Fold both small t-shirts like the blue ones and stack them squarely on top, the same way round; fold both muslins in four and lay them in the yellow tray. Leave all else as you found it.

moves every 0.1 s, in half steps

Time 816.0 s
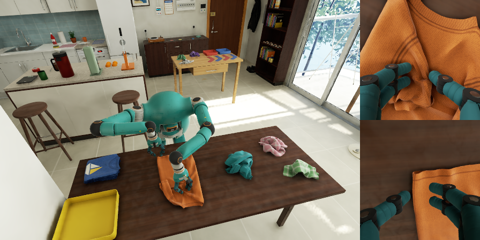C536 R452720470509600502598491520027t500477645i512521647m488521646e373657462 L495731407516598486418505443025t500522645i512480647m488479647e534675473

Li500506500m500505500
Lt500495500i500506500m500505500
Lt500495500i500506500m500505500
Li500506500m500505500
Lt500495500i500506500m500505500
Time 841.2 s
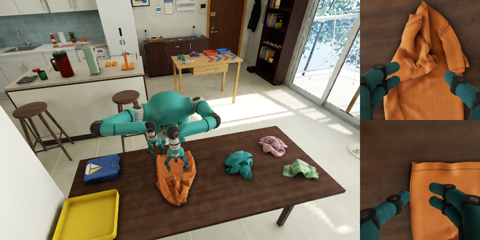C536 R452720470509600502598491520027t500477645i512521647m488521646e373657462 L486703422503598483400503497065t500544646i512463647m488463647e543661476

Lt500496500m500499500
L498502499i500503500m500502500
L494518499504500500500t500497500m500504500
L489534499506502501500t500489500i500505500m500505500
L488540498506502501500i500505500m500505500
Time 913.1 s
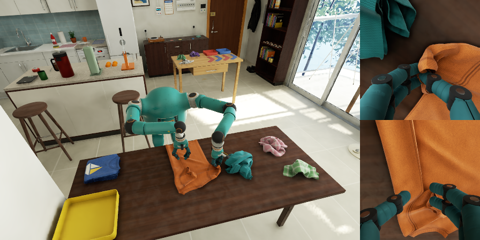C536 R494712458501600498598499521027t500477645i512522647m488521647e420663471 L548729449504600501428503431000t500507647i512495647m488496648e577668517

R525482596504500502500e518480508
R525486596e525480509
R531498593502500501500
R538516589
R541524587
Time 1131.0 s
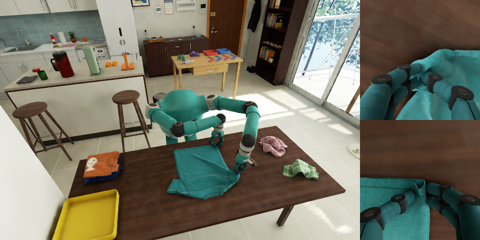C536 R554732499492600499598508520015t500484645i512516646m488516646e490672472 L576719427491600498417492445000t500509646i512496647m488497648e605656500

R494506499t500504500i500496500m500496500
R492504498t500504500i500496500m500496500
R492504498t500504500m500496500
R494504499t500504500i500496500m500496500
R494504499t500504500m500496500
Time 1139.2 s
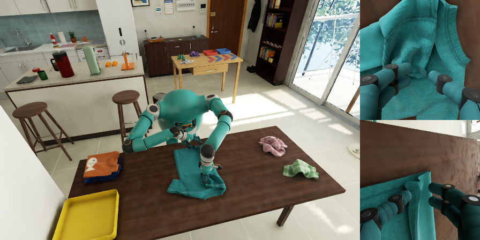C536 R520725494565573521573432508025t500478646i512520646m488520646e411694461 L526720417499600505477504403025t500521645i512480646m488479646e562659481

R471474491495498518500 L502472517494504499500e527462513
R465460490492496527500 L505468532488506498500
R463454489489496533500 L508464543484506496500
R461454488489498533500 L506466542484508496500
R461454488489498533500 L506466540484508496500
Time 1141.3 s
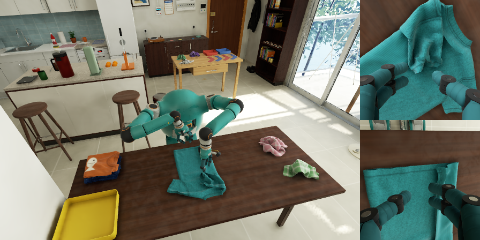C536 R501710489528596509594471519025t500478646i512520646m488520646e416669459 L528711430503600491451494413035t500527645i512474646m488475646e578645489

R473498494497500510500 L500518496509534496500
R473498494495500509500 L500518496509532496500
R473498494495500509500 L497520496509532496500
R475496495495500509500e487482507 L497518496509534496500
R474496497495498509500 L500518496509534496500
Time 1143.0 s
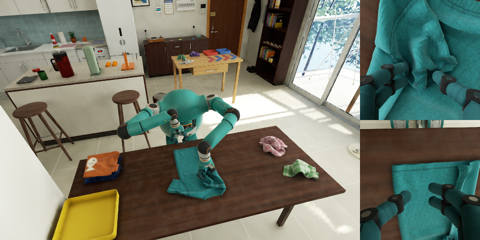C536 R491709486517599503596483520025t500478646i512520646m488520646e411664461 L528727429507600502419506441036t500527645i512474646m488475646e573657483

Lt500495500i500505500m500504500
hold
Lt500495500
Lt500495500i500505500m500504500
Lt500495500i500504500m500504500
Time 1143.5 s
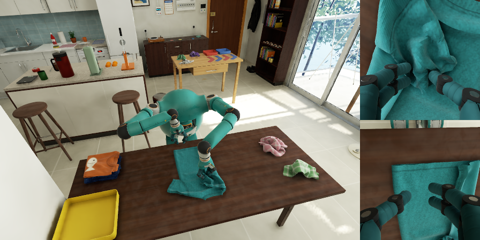C536 R491709486517599503596483520025t500478646i512520646m488520646e411664461 L528727429507600502419506441024t500521645i512480646m488479646e573657483

Lt500495500i500504500m500504500
Lt500495500i500505500m500504500
Lt500495500m500504500
Lt500495500i500505500m500504500
Lt500495500i500505500m500504500
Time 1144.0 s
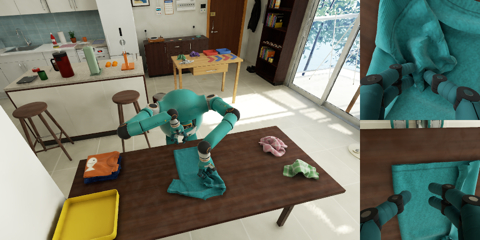C536 R491709486517599503596483520025t500478646i512520646m488520646e411664461 L528727429507600502419506441011t500513645i512486646m488485646e573657483

Lt500495500i500505500m500504500
Lt500495500i500505500m500504500
Lt500495500i500505500m500504500
Lt500495500i500505500m500504500
Lt500495500i500505500m500504500
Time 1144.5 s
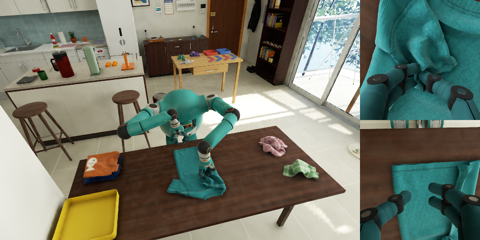C536 R491709486517599503596483520025t500478646i512520646m488520646e411664461 L528727429507600502419506441000t500506646i512492647m488490646e573657483

Lt500495500i500505500m500504500
Li500506499m500505500
Lt500495499i500507499m500505500
Lt500498499m500506500
Li500504498m500507499
Lt500495498i500505498m500503499
Lt500491496i500507497m500505497
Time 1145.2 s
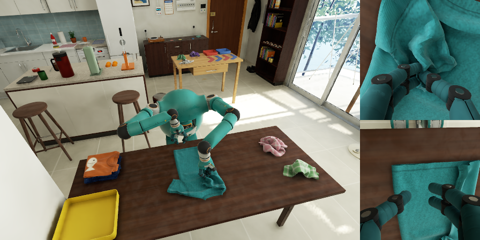C536 R491709486517599503596483520025t500478646i512520646m488520646e411664461 L528727429507600502419506441000t500507647i512494648m488493648e573657483

Lt500487495i500509496m500507496
Lt500486494i500511496m500509496
Li500511495
hold
hold
hold
L498500499
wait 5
L499500497
hold
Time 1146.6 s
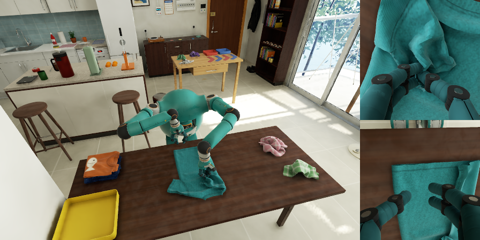C536 R491709486517599503596483520025t500478646i512520646m488520646e411664461 L528727428507600502419506441000t500505647i512495648m488493648e573657483

hold
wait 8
L499500502501502498500
L495500502504510493500
L491500500509520487500
L488500500511526483500
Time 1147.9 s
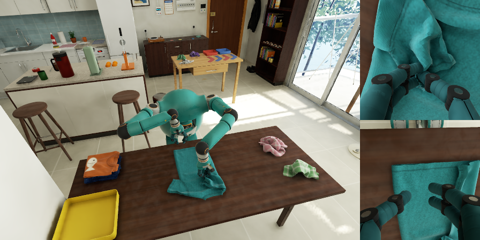C536 R491709487517599503596483520025t500478646i512520646m488520646e411664461 L527727428512599504416512448000t500505647i512495648m488493648e568658482

L488502500512526482500
L490502501512526482500
L490502501512526482500
L490502501510526482500
L487502502510524482500
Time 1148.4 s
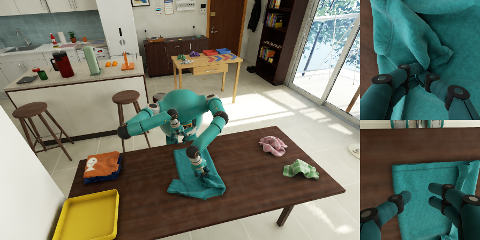C536 R491709486517599503596483520025t500478646i512520646m488520646e411664461 L524728429530595510409531472000t500505647i512495648m488493648e554661480

L490502501512524482500
L488502500512526482500
L487502502511526483500
L490500501509524484500
L495500502506514489500
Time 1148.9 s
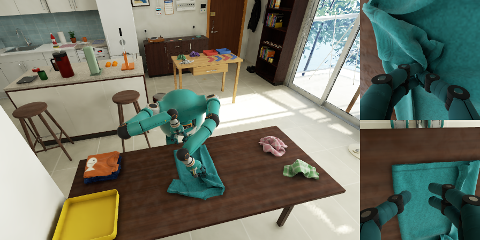C536 R491709486517599503596483520025t500478646i512520646m488520646e411664461 L522728429547588511412547497000t500505647i512495648m488493648e541665480

hold
hold
hold
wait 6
L498498499t500492495i500506496m500506496
Lt500503497i500496498m500497498
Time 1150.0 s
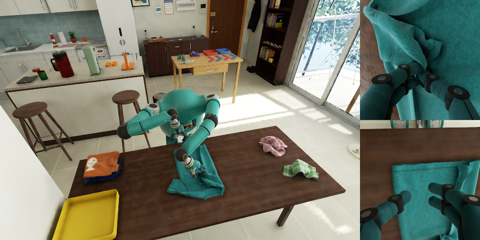C536 R491709486517599503596483520025t500478646i512520646m488520646e411664461 L521728429549587511413549499000t500505647i512495648m488493647e540665481

L498498499t500513499i500487499m500489499
L500498500t500516500i500485500m500487500
L500498500i500487500m500488500
L500498500i500494500m500494500
L498496499t500502500
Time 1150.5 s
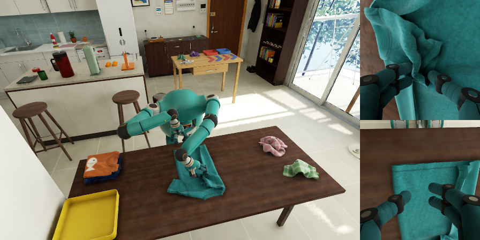C536 R491709486517599503596483520025t500478646i512520646m488520646e411664461 L521727429549587511413549499024t500521646i512480646m488480646e540665481

hold
hold
hold
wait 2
L488488500
L476478498
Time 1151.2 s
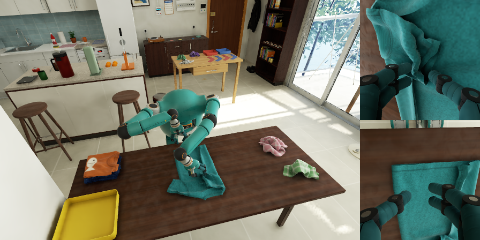C536 R491709486517599503596483520025t500478646i512520646m488520646e411664461 L520725429549587511413549499024t500521646i512480646m488480646e538665481

L472474496
R496500498 L476474498499500502500
R486498481499500502500 L487472511492494507500
R472498460495500504500 L498472524483486514500
R464498448494500506500 L506468531480480519500e589426504
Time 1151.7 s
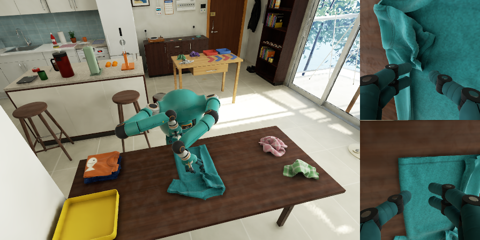C536 R487709481515599501597485521025t500478646i512520646m488520646e408664463 L516718432542591506410542489024t500521646i512480646m488480646e541658482

R461498447494500506500 L504468534479480521500e584434510
R461496447494502506500 L503468536479480521500
R461498447494500506500 L504468534479480521500
R462498445494500506500 L506468535479478521500
R461498447493500508500 L504468534479478521500
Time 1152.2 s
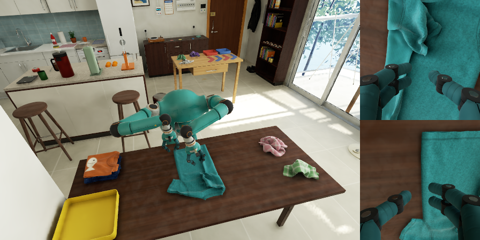C536 R476708466510599497597491521025t500478646i512520646m488520646e398665468 L516709441524597493408520465024t500521646i512480646m488480646e562643486

R475498463 L503478524487486516500
hold
R499500497
hold
R498500499t500498500i500502500m500503500 L499500502t500501499i500499500m500498500
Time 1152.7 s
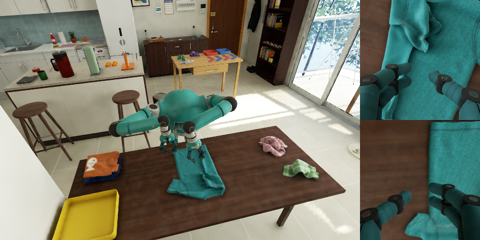C536 R474708463508600495597493521025t500478646i512520646m488520646e396665469 L516707443519598490409514461024t500521646i512480646m488480646e568640489

R490504472499508502500t500497500i500503500 L492502523501502503500
R479508438501518503500m500503500e493500505 L483504548503506506500
R473510421503524504500 L478506561505508507500t500501500i500499500
R472508418502524505500 L476506564505510507500
R472510418502522505500 L473506565507510508500
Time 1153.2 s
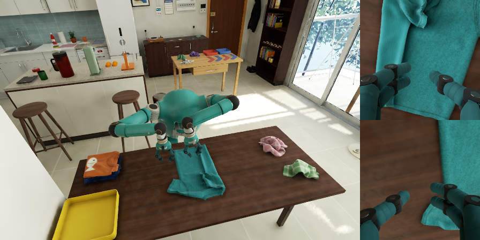C536 R468709445504600496600496504031t500476646i512523646m488523646e396666469 L511709457513599492406510468027t500523645i512479646m488478646e571639490

R472510418502522505500 L476504564507508508500
R472510418500524504500 L476506564506508510500
R473508421500524504500 L477506563504508509500
R482506446501516503500 L483504543504506505500e503494504
L493500517504502502500e498494504
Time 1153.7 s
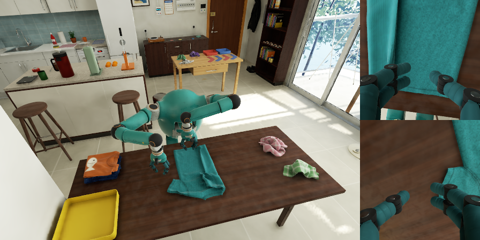C536 R462711427501600498599499486031t500476646i512523646m488523646e399668466 L505710471507600496404505474027t500523645i512479647m488478646e573638491

R499500497
hold
hold
B499504500
B498512500
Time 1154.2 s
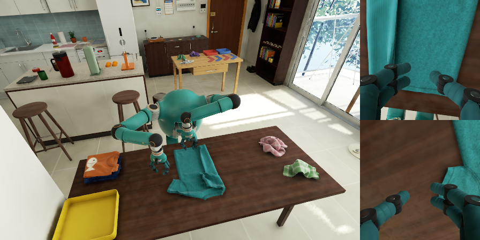C536 R463711427501600497599499486031t500476646i512523646m488523646e400669467 L506710472506600496404505474027t500523645i512479647m488478646e574637492

B498520500
B497525500
B497525500
B497519500
B498510500
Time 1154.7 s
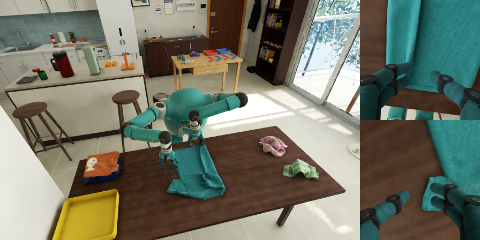C536 R475711431501600497599499486031t500476646i512523646m488523646e411669470 L518710476506600496404505474027t500523645i512479647m488478646e585637495

hold
hold
hold
hold
R502500501 L502500501
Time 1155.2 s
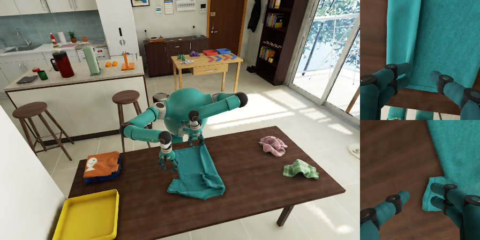C536 R474711431501600497599499486031t500476646i512523646m488523646e411669471 L517710476506600496404505474027t500523645i512479647m488478646e585637496

hold
hold
R503512486501506498500 L463512509503502499500
R507524474500512496500 L426526519
R508530468500514496500 L407534524504504497500
R508528468500514496500 L410532523504504497500
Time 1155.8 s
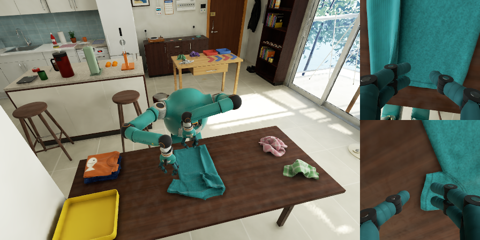C536 R476715427503600497598497479031t500476646i512523646m488523646e413671469 L505714479507600498403507476027t500523645i512479647m488478646e573640492

R510528469501514494500 L411530524503504499500
R510528469498514495500 L411530524503504499500e411518496
R510528469498514495500 L411530524504504500500e410522501
R508526473498514495500 L418528521504504500500e417524505
R505516482 L449518513e452518503
